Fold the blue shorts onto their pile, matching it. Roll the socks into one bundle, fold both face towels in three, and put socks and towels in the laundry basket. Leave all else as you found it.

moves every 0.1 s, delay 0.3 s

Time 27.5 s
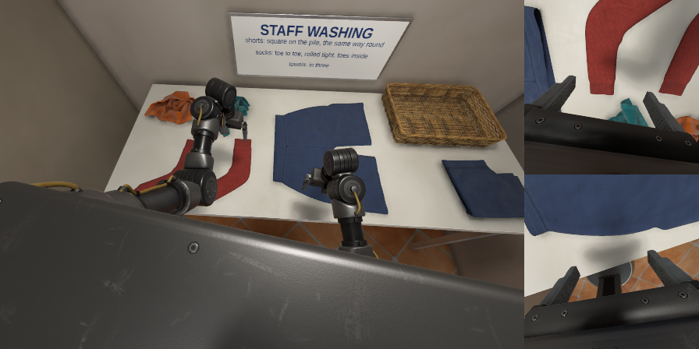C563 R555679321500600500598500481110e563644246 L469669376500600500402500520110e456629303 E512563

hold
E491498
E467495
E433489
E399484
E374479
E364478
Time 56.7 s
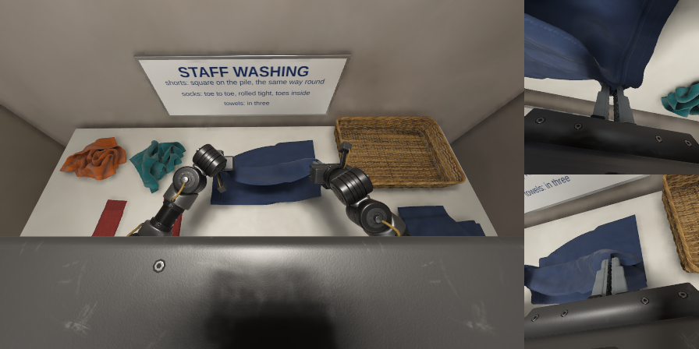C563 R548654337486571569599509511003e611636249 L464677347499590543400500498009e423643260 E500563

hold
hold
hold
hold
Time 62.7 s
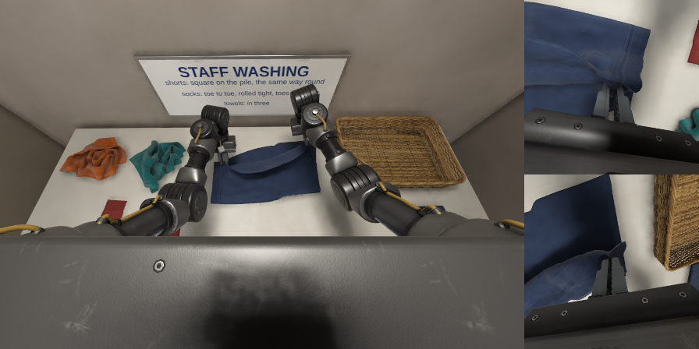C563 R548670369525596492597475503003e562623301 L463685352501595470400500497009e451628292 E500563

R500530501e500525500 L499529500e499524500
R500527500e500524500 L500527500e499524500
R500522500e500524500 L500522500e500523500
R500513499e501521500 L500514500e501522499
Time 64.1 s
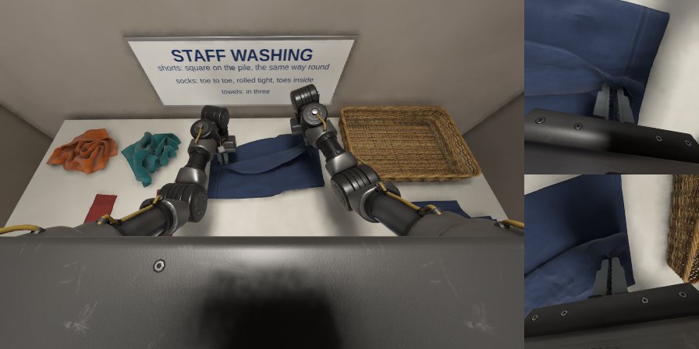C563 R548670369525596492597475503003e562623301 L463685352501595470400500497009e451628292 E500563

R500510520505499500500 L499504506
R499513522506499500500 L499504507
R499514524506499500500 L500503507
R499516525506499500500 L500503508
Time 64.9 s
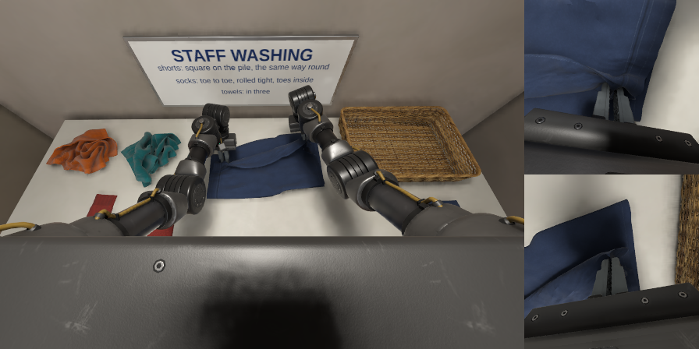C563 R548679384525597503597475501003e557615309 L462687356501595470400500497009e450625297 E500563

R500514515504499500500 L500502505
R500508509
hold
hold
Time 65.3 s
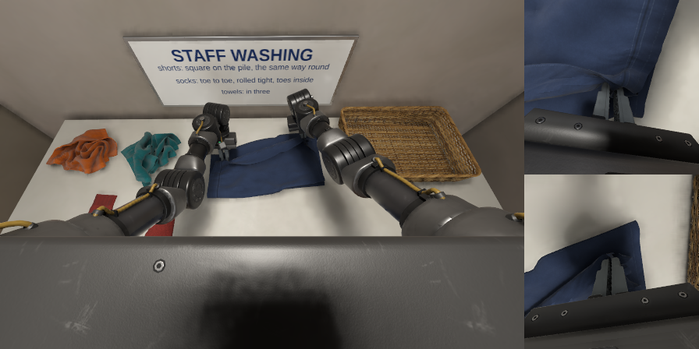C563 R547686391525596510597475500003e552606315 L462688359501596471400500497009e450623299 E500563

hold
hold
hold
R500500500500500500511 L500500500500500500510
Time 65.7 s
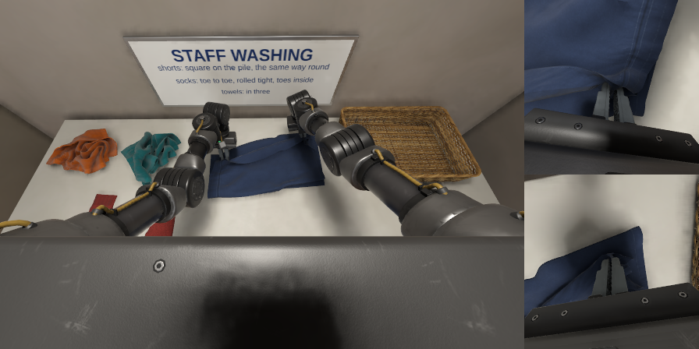C563 R547686392525596510597475500003e551604317 L462688359501596471400500497009e449622300 E500563

L500500500500500500506
hold
hold
hold
hold
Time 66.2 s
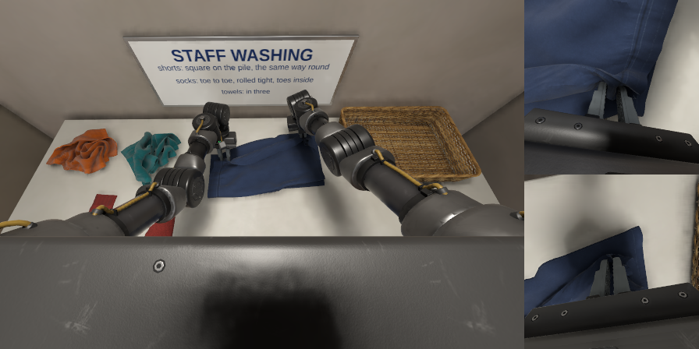C563 R547686392525596510597475500014e551604316 L462688359501596471400500497019e450622300 E500563

R500500500500500500515 L500500500500500500515
hold
hold
hold
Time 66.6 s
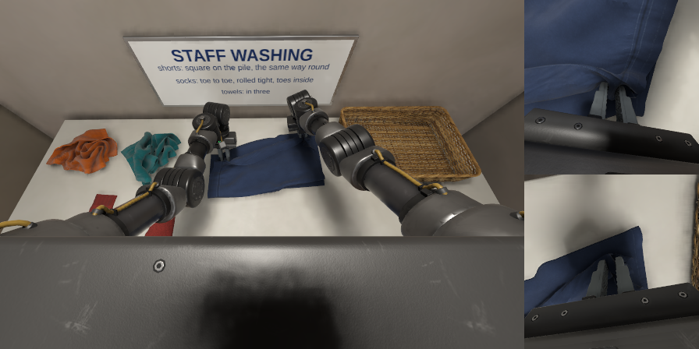C563 R547686392525596510597475500028e551604316 L462688359501596471400500497017e450622300 E500563

R500500500500500500515 L500500499500500500515
hold
hold
hold
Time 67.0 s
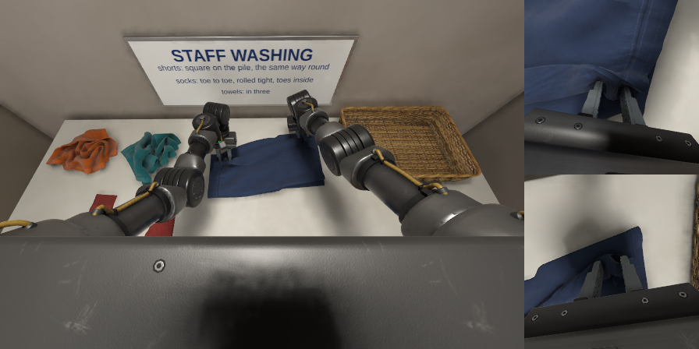C563 R547686392525596510597475500043e551604316 L462688359501596471400500497044e449622300 E500563

R500500499500500500515 L500500500500500500515
hold
hold
hold
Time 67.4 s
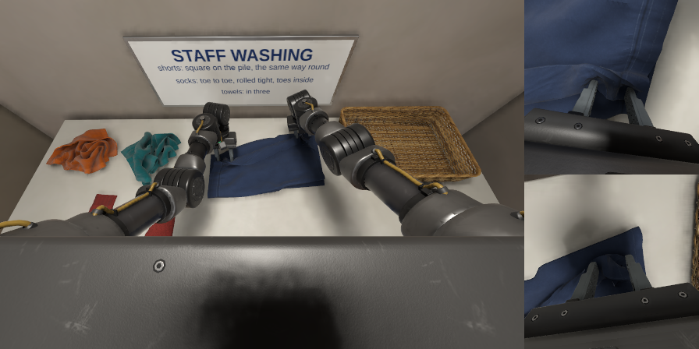C563 R547686392525596510597475500058e551604316 L462688359501596471400500497059e449622299 E500563

R500499501
R500495501 L499495501501500500500
R501489501501500500500 L499489503502500500500
R503483500 L498483504503500501500
R504479499502501500500 L498479504504501501500
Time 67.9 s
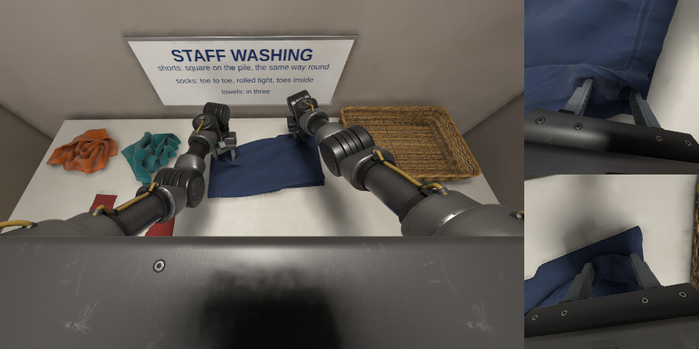C563 R547686392525596510597475500059e552604316 L462688359501596471400500497060e449623299 E500563

R504476500 L497477505505501500500
R504475499502500500500 L497475506506500500500
R504475500502500500500 L497475506505500500500
R500500500500500500500 L500500500500500500500
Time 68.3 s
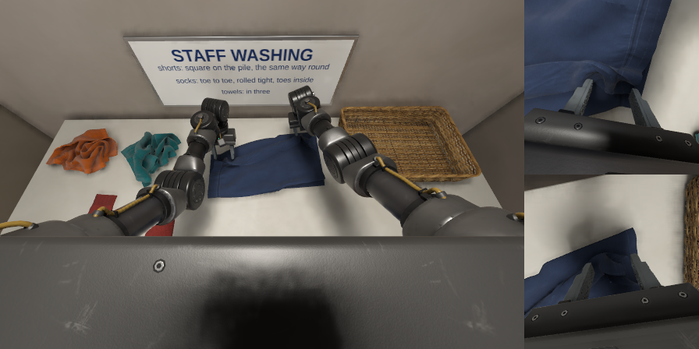C563 R548680392525596512597475499059e556611312 L461681361500597475400500498060e449624297 E500563

hold
hold
hold
hold
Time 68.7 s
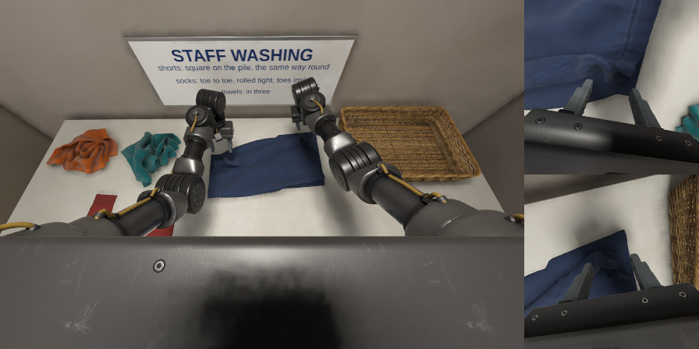C563 R549675393524596513597475499059e557612312 L461677362500598479400500498060e449625297 E500563

R499499499500500500496
R497500497500503501500
R493501495500506501493
R491502492500508502500
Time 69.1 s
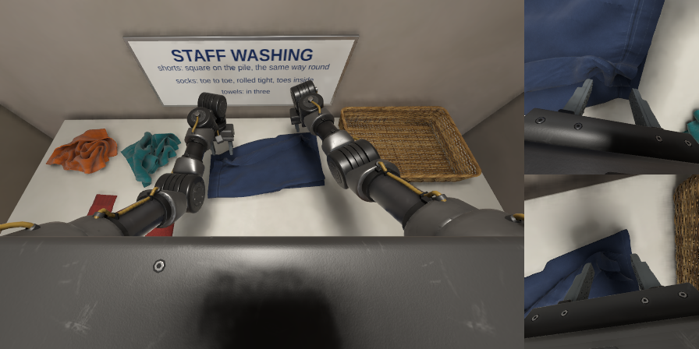C563 R549676392525596513597475499059e557612312 L461678361500598478400500498060e450625297 E500563

R489502491501509502496
R489502490501510503500
R487502489501511503496
R486502489500512503500
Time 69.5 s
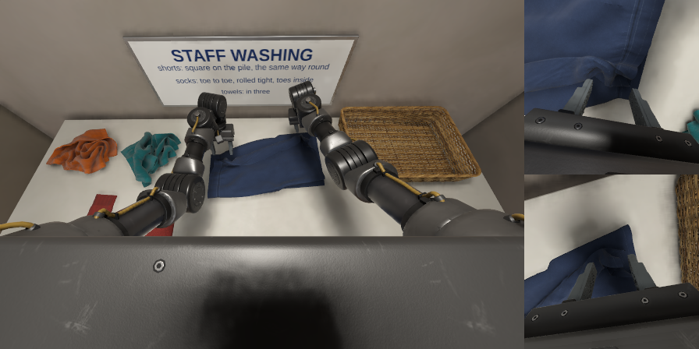C563 R546676390524597511597477492048e556613310 L461678361500598478400500498060e450625297 E500563

R484503488500512503496
R484503487500513504500
R484503486500514504496
R483502486501515504500
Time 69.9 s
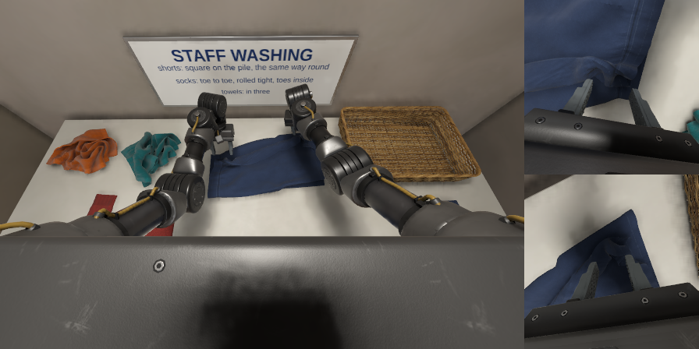C563 R541677386521597509595481477040e553615308 L461678361500598478400500498060e449625297 E500563

R481503486501515504496
R481504485500515504500
R481503485500516504496
R481503485500516504500
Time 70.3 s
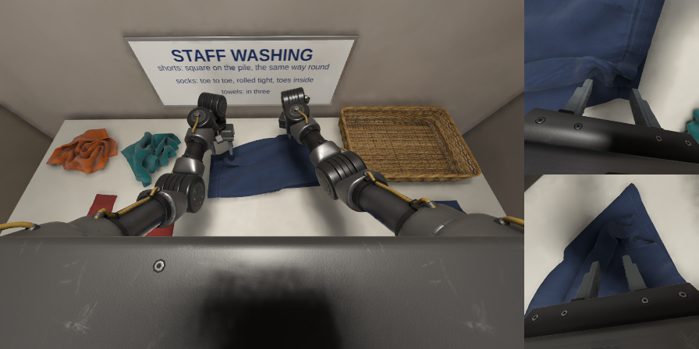C563 R535678381517598506590486459032e549617305 L461678361500598478400500498060e450625297 E500563

R481503485501516504496
R482503486501515504500
R481503486501515504496
R482503486500515504500
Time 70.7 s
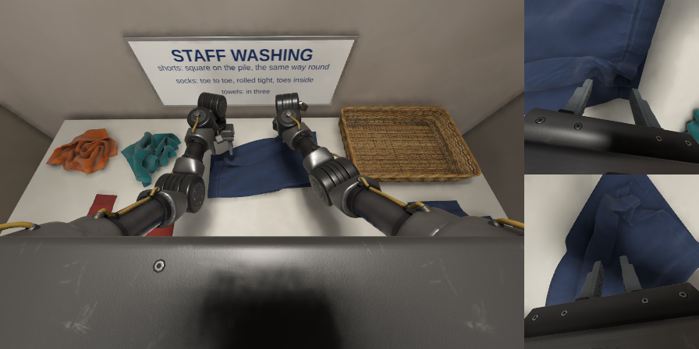C563 R528680375513599503580491441024e546619302 L461678361500598478400500498060e450625297 E500563

R484502487500514504500
R489502491500509503500
R495501496500504501500e503505495
Re508505497
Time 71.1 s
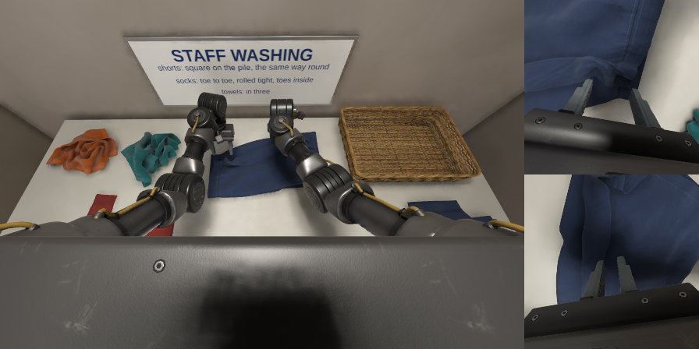C563 R521681370508600502567496426020e542621298 L461678361500598478400500498060e450625297 E500563

R501500500500500500496
R496501497500503501500
R491502493500508502500e499505493
R489501492500508502500
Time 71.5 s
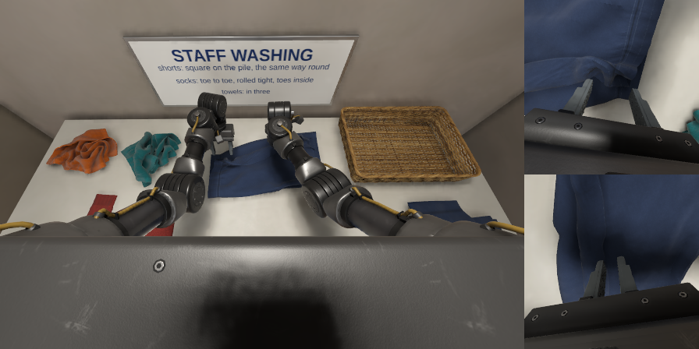C563 R518681368507600501563497422020e544623297 L461678361500598478400500498060e450625297 E500563

hold
hold
R498501498500503501496e503503496
R493502494501507502500e500505493
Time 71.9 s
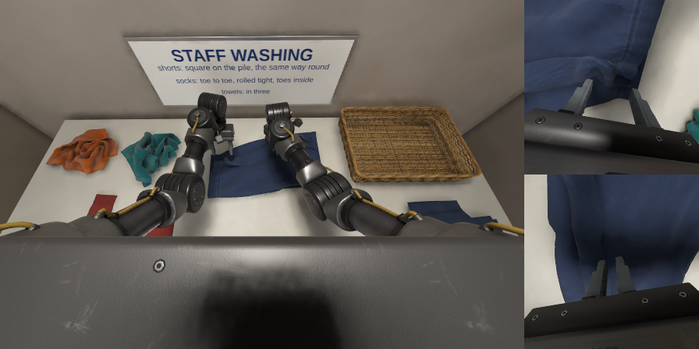C563 R516681366505600501556498417016e543624295 L461678361501598478400500498060e450625297 E500563

R491502493501508502500e499505492
Re499504495
hold
hold
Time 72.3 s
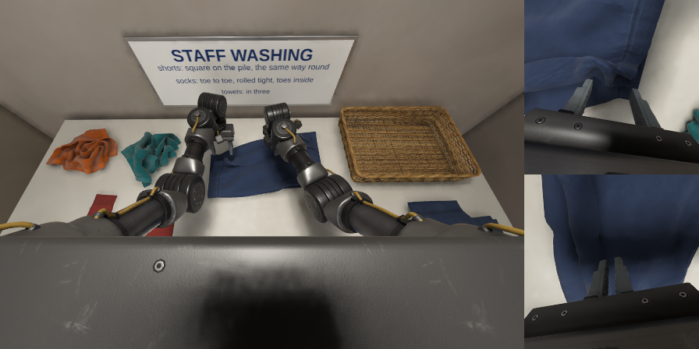C563 R514682365503600501551500414012e543626293 L461678361500598478400500498060e449625297 E500563

Re504500501
R500500499500500501497
R496500496500503501500
R492501493500506502500
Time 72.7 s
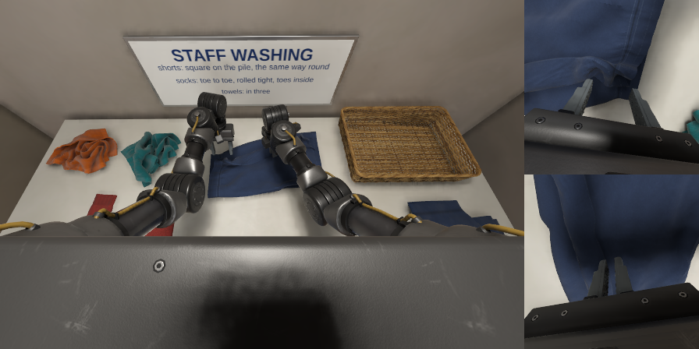C563 R513682364503600501549500413012e544626293 L461678361500598478400500498060e450625297 E500563

R493501495500506501500
R497501497500503501500e502500501
Re504498505
R501500500
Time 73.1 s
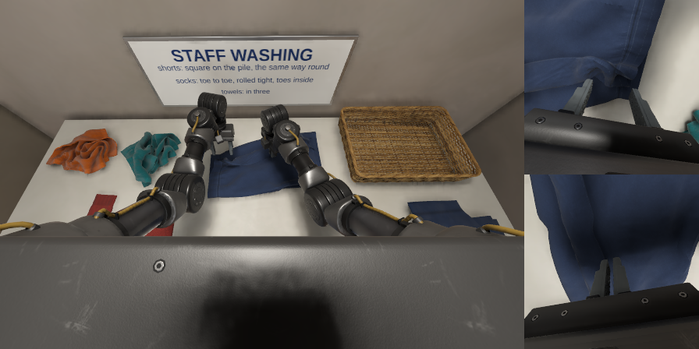C563 R511682363501600501545501411007e544627291 L461678361500598478400500498060e450625297 E500563

R498500498500502501503
R495501496500504501503
R494505495500505501503
R497511497500503501497
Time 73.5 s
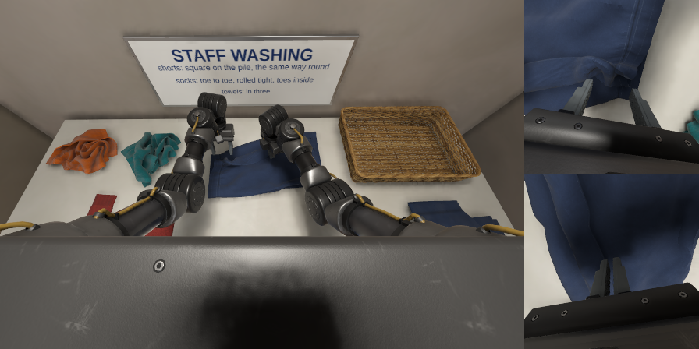C563 R511682362501600502544501410007e544627292 L461678361500598478400500498060e449625297 E500563

R499515499
R500516501
R500511501
R500505500
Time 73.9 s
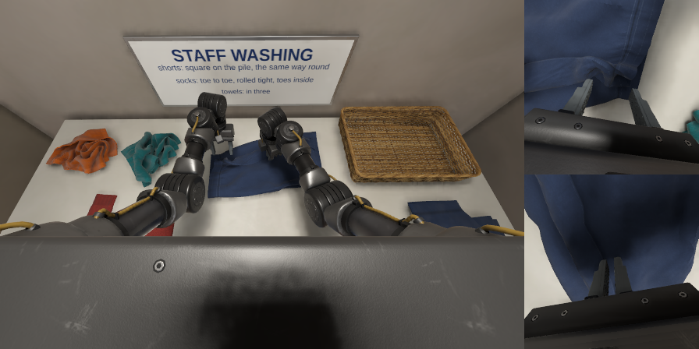C563 R509685361499600502539502408010e545627292 L461678362501598478400500498060e450625297 E500563

hold
hold
hold
hold
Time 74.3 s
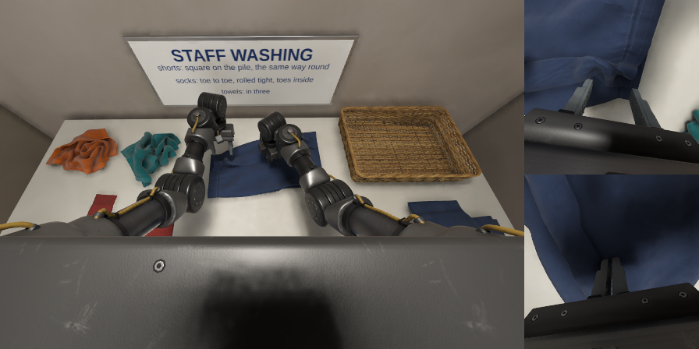C563 R509689361499600502539502408005e545627292 L461678361500598478400500498060e450625297 E500563

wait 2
R500501500
R500502500
R500502500
R500502500
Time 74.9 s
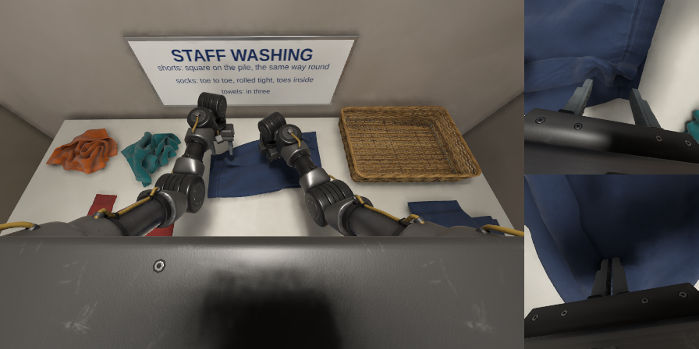C563 R509689361499600502539502408005e545627292 L461678361500598478400500498060e450625297 E500563

R500502500
R501502500
hold
R500502500
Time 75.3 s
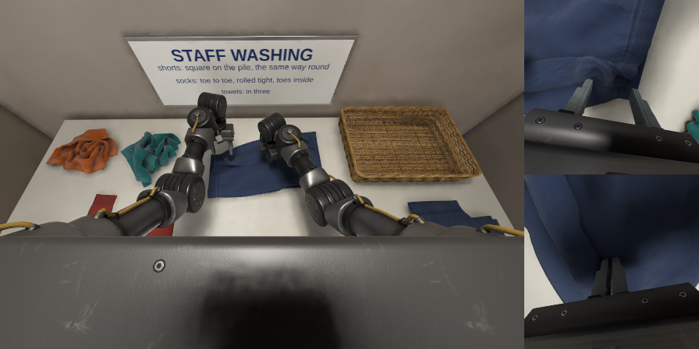C563 R509690361499600502539502408005e545627292 L461678361500598478400500498060e450625297 E500563

hold
R500502500
R500502500
hold
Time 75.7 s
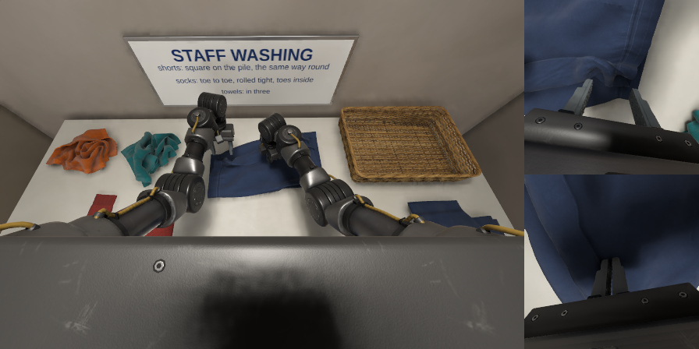C563 R509690361499600502539502408005e545627292 L461678361500598478400500498060e450625297 E500563

R500502500500500500497
R500502500
R500502499500500500504
hold
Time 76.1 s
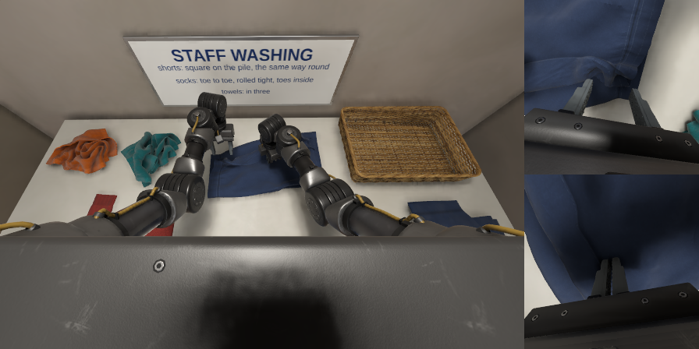C563 R509691361499600502539502408002e545627292 L461678361500598478400500498060e450625297 E500563

R500501500
R500501500
hold
hold
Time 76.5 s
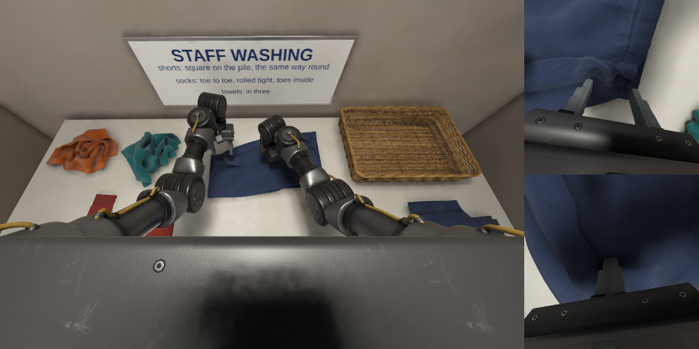C563 R509692361499600502539502408003e545627292 L461678362500598478400500498060e450625297 E500563

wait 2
R500501500500500500510
R499501502
R498501504500500500519
R498501505
R498501506500499500509
R497500506
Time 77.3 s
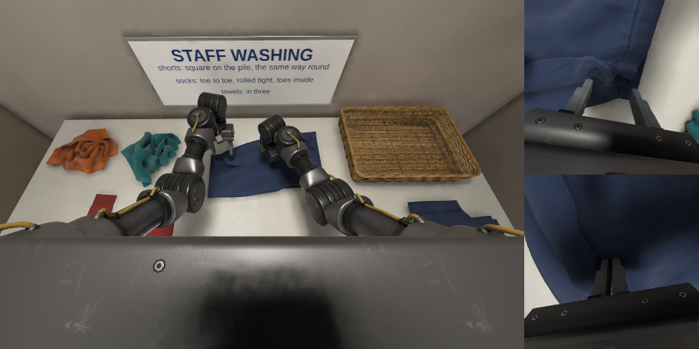C563 R509692362499600502539502408019e545626293 L461678362500598478400500498060e450625297 E500563

R497500506500500500509
R497501506
R498501506500500500509
R497500506
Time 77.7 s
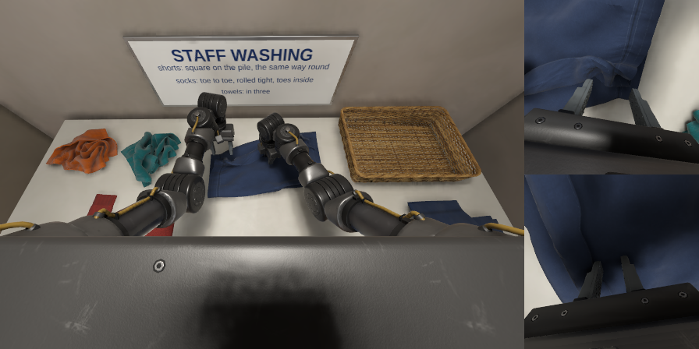C563 R508692364499600502540502408037e544624296 L461678362500598478400500498060e450625297 E500563

R497500505500500500509
R497501506
R498501506500500500509
R498500506
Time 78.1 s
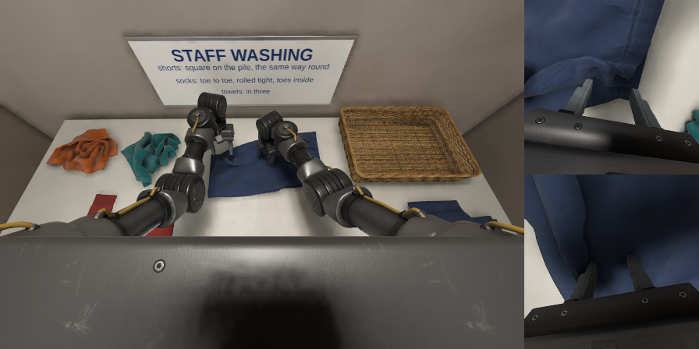C563 R507691366499600501539501408054e543621298 L461678362500598478400500498060e450625297 E500563

R498501505501500500509
R498501506
R498501506500500500509
R497500506
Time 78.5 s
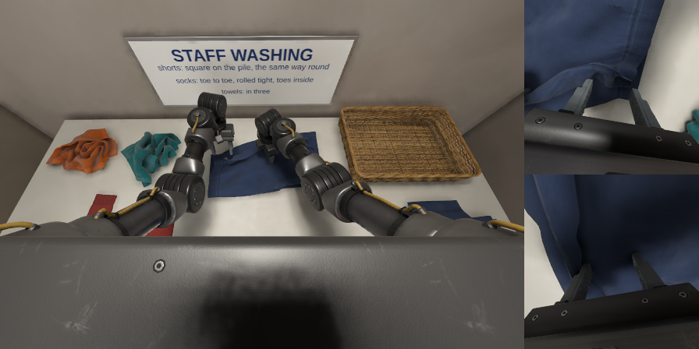C563 R506691368500600501539501408072e542619301 L461678362500598478400500498060e450625297 E500563

R497501506500500500509
R497501506
R498500506501500500509
R498500505
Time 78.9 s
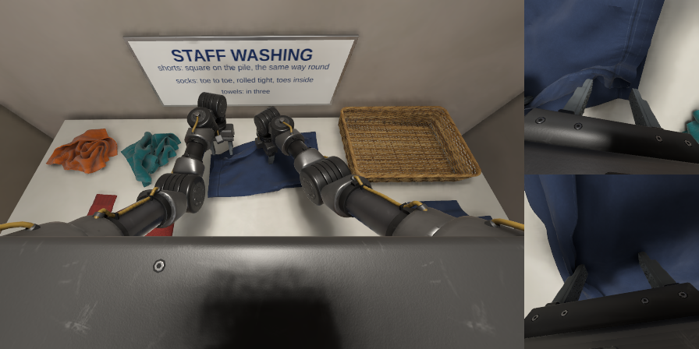C563 R505692370500600501539501408090e540615304 L461678362500598478400500498060e450625297 E500563

R498501506500500500509
R498501506
R498501505
hold
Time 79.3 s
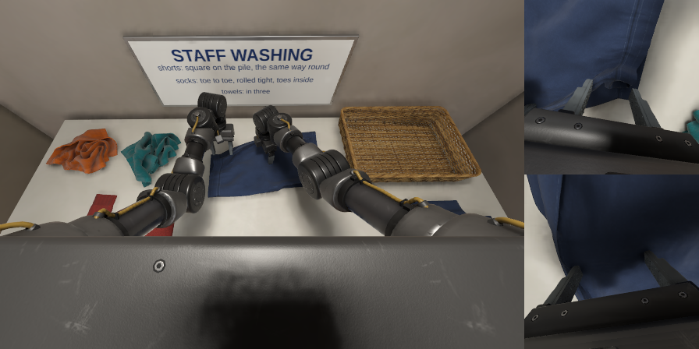C563 R504691372500600502539502408107e538612307 L461678362500598478400500498060e450625297 E500563

R499500502
hold
hold
hold
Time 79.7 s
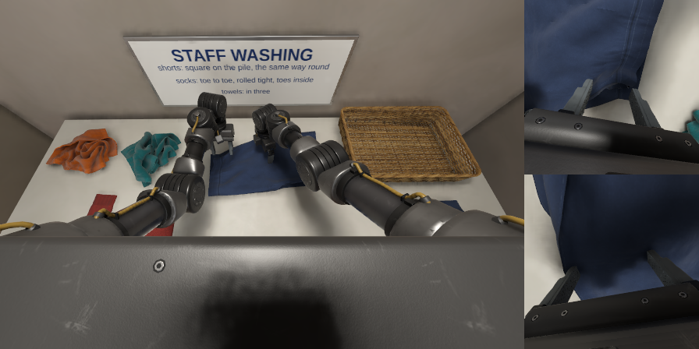C563 R504692373500600501539501408109e537608309 L461678362500598478400500498060e450625297 E500563

R501494500
R502489498
R504485498
R505485497500500501495
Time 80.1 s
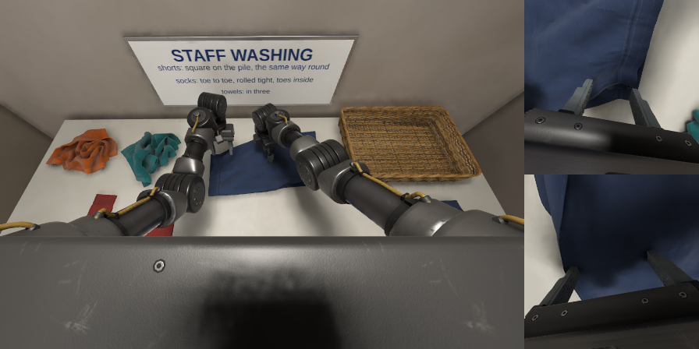C563 R504691374500600501539501408110e537609308 L461678361500598478400500498060e450625297 E500563

R510488499500502500500
R515493499500505500489
R521496500500508500500
R526495500500510500495
